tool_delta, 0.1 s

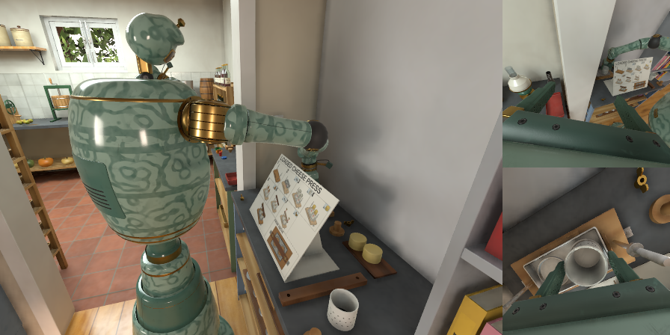R 275 514 950, 17 99 -1, 1 -1 -100, 77. L -325 93 1243, 89 45 -11, -17 10 -98, 110. Base. Camera 593, 0 38 93, 100 1 0

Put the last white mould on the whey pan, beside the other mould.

R501501497 L500500500 B500500500
